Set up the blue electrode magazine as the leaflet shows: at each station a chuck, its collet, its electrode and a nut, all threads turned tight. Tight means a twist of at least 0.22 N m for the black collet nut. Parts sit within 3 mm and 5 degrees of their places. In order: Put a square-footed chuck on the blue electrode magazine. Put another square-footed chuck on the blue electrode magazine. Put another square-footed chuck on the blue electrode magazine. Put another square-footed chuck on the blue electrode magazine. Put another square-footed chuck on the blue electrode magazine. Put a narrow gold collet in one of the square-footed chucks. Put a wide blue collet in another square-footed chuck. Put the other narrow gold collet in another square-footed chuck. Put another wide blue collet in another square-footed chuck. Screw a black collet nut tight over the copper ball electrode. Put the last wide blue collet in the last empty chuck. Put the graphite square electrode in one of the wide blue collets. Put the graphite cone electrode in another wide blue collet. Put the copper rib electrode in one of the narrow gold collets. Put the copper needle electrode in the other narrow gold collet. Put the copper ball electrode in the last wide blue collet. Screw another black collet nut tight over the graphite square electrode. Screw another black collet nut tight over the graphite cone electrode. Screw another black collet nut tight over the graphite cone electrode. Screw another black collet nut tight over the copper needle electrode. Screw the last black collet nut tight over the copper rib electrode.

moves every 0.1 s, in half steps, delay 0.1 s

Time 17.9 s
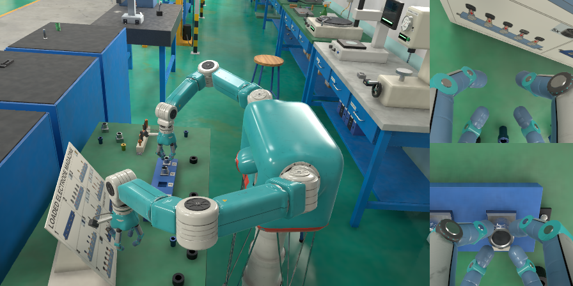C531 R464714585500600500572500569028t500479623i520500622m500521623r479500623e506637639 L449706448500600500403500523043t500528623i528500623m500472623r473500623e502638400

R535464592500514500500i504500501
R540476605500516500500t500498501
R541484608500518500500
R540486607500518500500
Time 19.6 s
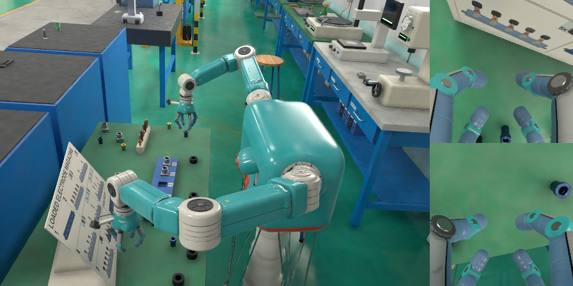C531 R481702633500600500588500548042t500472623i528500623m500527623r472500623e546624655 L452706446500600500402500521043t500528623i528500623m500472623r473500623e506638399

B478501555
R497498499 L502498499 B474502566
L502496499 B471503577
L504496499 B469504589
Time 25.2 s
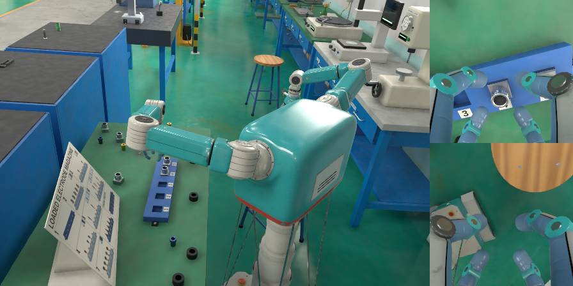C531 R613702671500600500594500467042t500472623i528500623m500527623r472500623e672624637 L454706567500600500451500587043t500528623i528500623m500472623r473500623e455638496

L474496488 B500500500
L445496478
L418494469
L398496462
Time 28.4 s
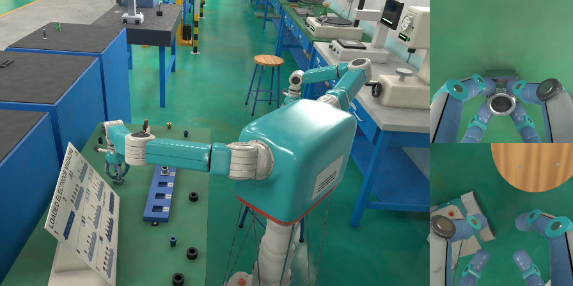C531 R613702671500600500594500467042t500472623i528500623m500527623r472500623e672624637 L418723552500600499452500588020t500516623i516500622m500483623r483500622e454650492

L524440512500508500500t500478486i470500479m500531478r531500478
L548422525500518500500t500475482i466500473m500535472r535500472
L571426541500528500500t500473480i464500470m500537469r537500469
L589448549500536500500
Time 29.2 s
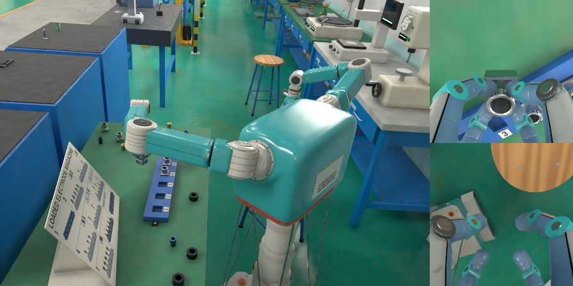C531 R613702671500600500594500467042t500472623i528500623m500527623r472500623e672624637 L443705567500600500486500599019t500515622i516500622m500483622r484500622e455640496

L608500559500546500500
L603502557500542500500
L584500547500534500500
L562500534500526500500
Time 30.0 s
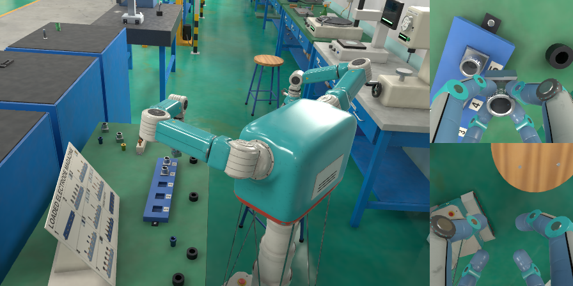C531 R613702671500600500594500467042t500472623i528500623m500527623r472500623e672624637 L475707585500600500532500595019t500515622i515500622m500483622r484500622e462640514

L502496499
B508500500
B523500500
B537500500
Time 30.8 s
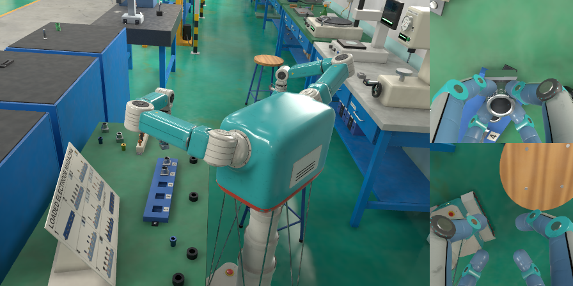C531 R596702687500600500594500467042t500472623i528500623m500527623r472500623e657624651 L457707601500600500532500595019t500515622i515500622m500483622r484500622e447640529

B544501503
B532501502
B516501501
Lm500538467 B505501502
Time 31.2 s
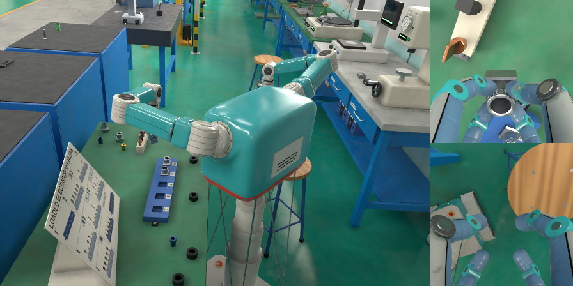C531 R583702699500600500594500467042t500472623i528500623m500527623r472500623e643624664 L445707612500600500532500595019t500515622i515500622m500483622r484500622e434640541

B500501506
B499501514
B499502522
L499496498 B499502529
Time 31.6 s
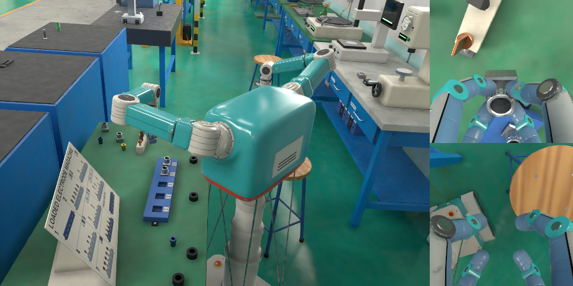C531 R579702699500600500595500470042t500472623i528500623m500527623r472500623e640624666 L443707609500600500529500596019t500515622i515500622m500483622r484500622e433640539

R499496498 B498503535
L501496497 B498505542
B499506549
B499507555
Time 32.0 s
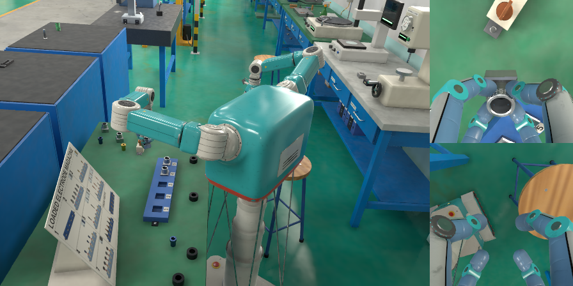C531 R563702702500600500598500480042t500472623i528500623m500527623r472500623e629624675 L438706597499600500518500598019t500515622i515500622m500483622r484500622e436640528

L499496498 B498508560
R500498500 B498510564
B497513567
B497515570
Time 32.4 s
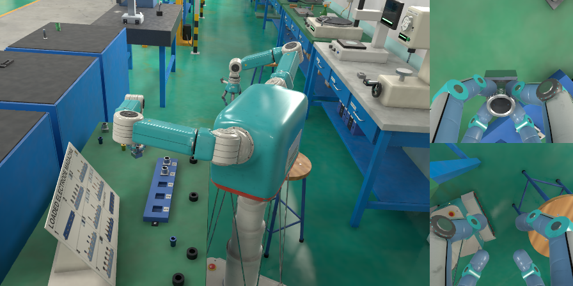C531 R536702702500600500600500499042t500472623i528500623m500527623r472500623e606624687 L432706576499600500500500600019t500515622i515500622m500483622r484500622e442640508

R502498499 L502496499 B496517575
B496520576
B496522579
R499498498 L499496498 B496525580
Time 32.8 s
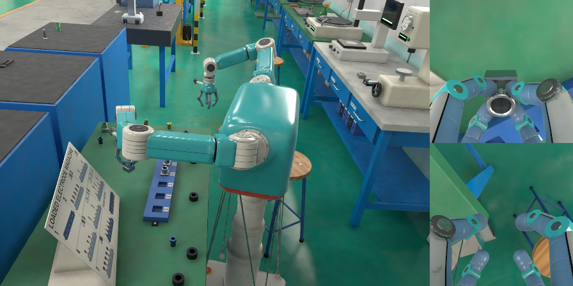C531 R502702695500600500598500522042t500472623i528500623m500527623r472500623e574624697 L430706549500600500477500597019t500515622i515500622m500483622r484500622e454640486

B495528577
B495531577
B495534579
B495537578
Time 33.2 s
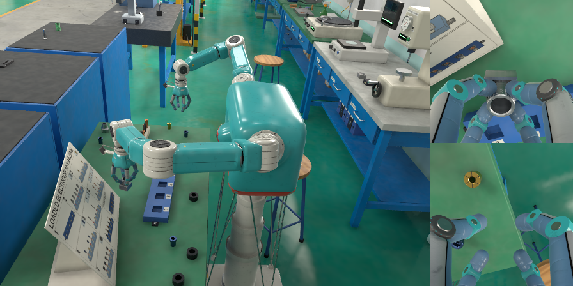C531 R467702680500600500589500545042t500472623i528500623m500527623r472500623e537624699 L434706520500600500454500589019t500515622i515500622m500483622r484500622e473640465

B496540579
B497542583
B499545580
B501547578
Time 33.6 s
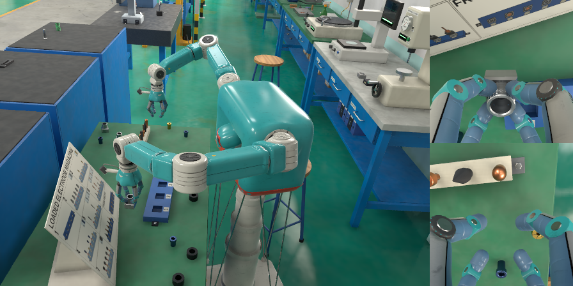C531 R441702659500600500577500564042t500472623i528500623m500527623r472500623e504624693 L444707496500600500435500576019t500515622i515500622m500483622r484500622e495640450

B503549575
B505552561
B506554544
R504498505 B505556535
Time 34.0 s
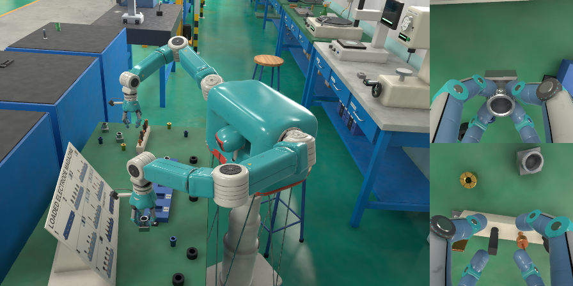C531 R416702627500600500558500581042t500472623i528500623m500527623r472500623e468624677 L460707470500600500418500557019t500515622i515500622m500483622r484500622e522640440

B504559529
B504560527
B503561525
R501498502 B503563516
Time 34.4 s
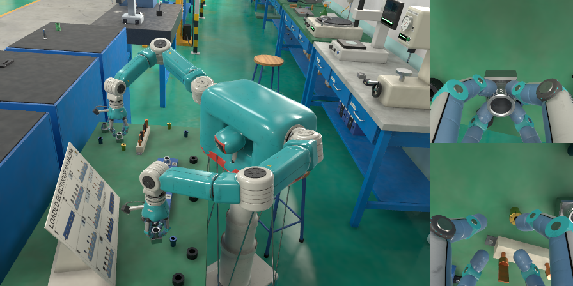C531 R406702607500600500546500589042t500472623i528500623m500527623r472500623e449624663 L471707458500600500411500545019t500515622i515500622m500483622r484500622e538640436

L500494506 B502564515
Lm499538466r538500467 B502565510
B502566501
B502566501
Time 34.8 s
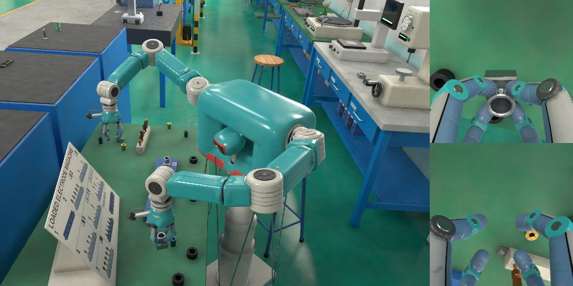C531 R402702600500600500542500591042t500472623i528500623m500527623r472500623e441624656 L475707454500600500409500540019t500515622i515500622m500483622r484500622e544640436

hold
hold
L501496502
hold
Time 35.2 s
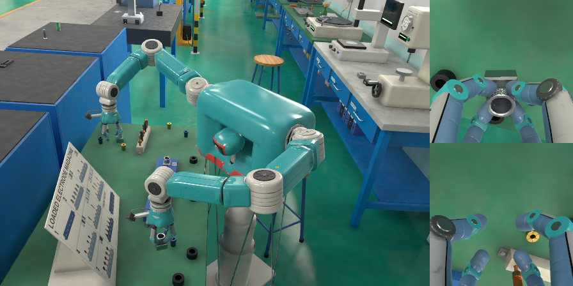C531 R402702600500600500542500591042t500472623i528500623m500527623r472500623e441624656 L474707454500600500409500541019t500515622i515500622m500483622r484500622e544640435

hold
hold
hold
hold
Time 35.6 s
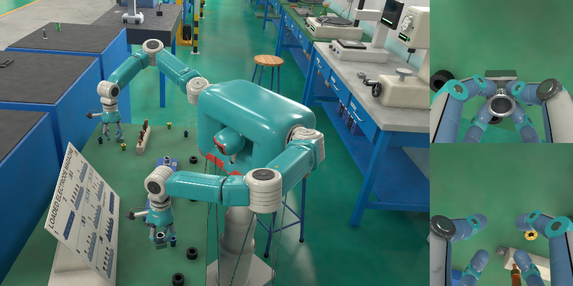C531 R402702601500600500542500591042t500472623i528500623m500527623r472500623e441624656 L474707454500600500409500541019t500515622i515500622m500483622r484500622e543640435

hold
R502498527 B500500500
R499502558
R498506584
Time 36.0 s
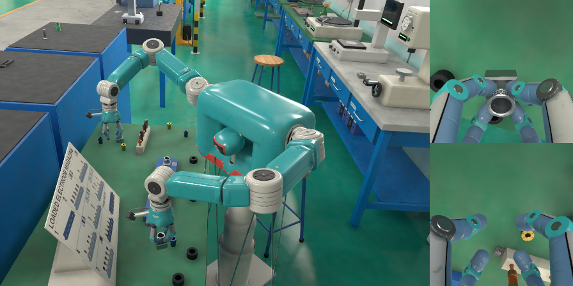C531 R401702603500600500541500591042t500472623i528500623m500527623r472500623e442623657 L475707454500600500408500540019t500515622i515500622m500483622r484500622e544640435

R496506607500504500500 L498494507
R493508612 L497496503
R494512607500502500500
R497520589
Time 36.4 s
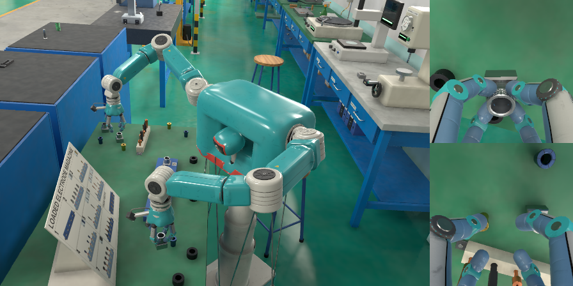C531 R401704625501600500543500590042t500472623i528500623m500527623r472500623e451619663 L475707454500600500409500540019t500515622i515500622m500483622r484500622e544640436

R499528565
R498524535
R499514509
hold
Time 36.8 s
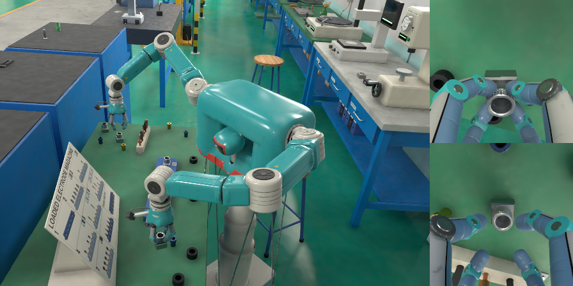C531 R400710637501600500543500590042t500472623i528500623m500527623r472500623e455618665 L474707454500600500409500541019t500515622i515500622m500483622r484500622e544640436

R502500499 L504494500
R500498500 L504494500
hold
R500500500
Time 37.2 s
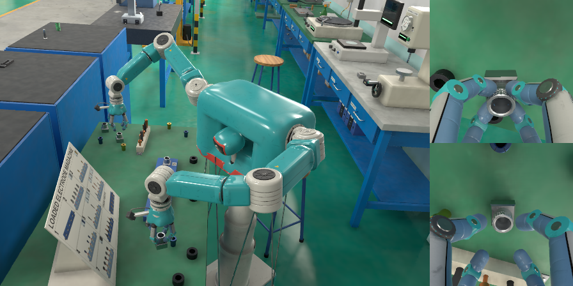C531 R400710637501600500543500590042t500472623i528500623m500527623r472500623e454618665 L475707454500600500409500541019t500515622i515500622m500483622r484500622e544640435

R501518502
R502536506
R501542504
R501536502
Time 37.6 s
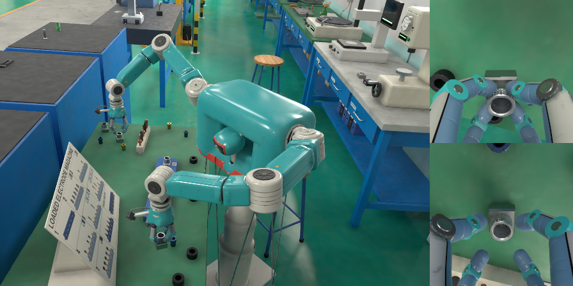C531 R400716637501600500543500590042t500472623i528500623m500527623r472500623e452619664 L475707454500600500409500541019t500515622i515500622m500483622r484500622e544640435

R503522501
R503512501
hold
R501500502
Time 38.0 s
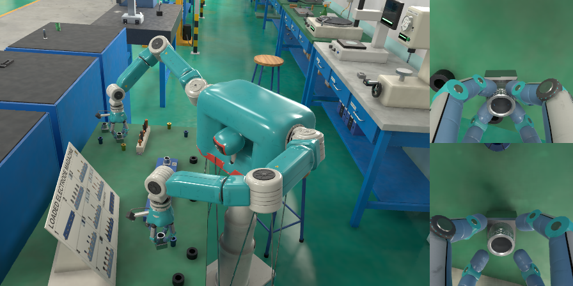C531 R400721637501600500543500590042t500472623i528500623m500527623r472500623e450621663 L475707454500600500409500541019t500515622i515500622m500483622r484500622e544640435

hold
hold
Rt500505499i496500500m500497500r503500500
R500496500500502500500t500513499i488500500m500489500r511500500
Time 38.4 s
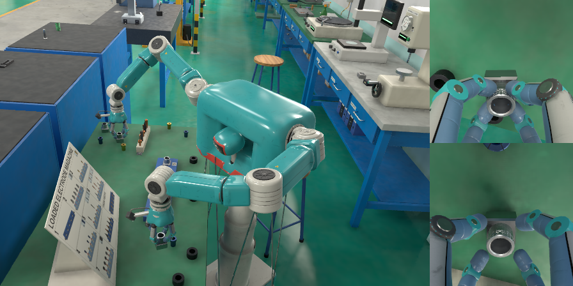C531 R400721637501600500543500590042t500472623i528500623m500527623r472500623e450621663 L475707454500600500409500541019t500515622i515500622m500483622r484500622e544640435

Rt500513500i488500500
Ri489500500m500489500r512500500
R503498501t500507497i488500495m500489495r511500495
R503496501t500517488i475500483m500474483r525500484
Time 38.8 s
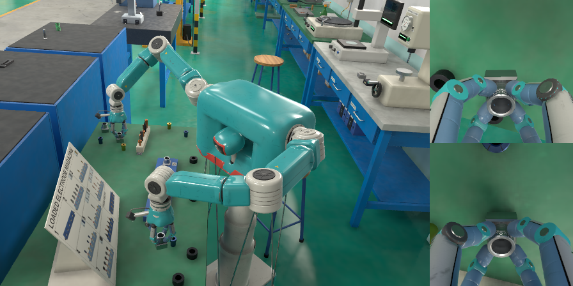C531 R400721637501600500544500590022t500483624i517500624m500519624r481500624e450621662 L475707454500600500409500541019t500515622i515500622m500483622r484500622e544640435

R501488502t500525481i466500471m500465471r534500472
R503470497t500522484i469500476m500469476r531500477
R515440477t500525482i466500472m500465472r534500472
R529416457501502502500t500526480i464500469m500463469r537500469e537484518
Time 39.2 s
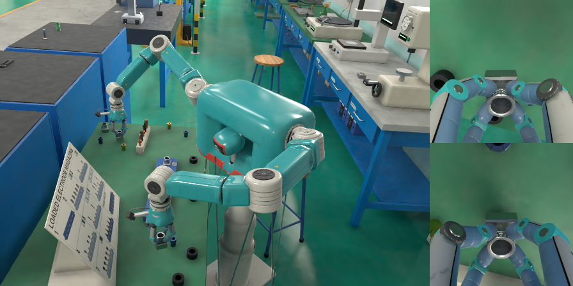C531 R401717636501600500544500590018t500485621i515500622m500517622r483500622e451620663 L474707454500600500409500541019t500515622i515500622m500483622r484500622e544640435

R544424430500506500500t500527480i464500468m500463468r537500468
R556448410500508500500m500463467
R563474397500510500500
R566488392499510498500
